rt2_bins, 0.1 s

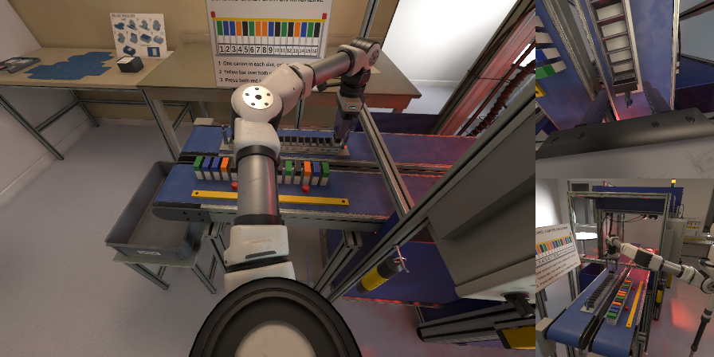R 846 -187 992, -1 0 -100, 100 2 -1, 62. Base. Camera 248 6 1394, 66 5 -75, 8 -100 0

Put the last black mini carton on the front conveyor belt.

0 128 128 121 128 128 128 112 128 128 128
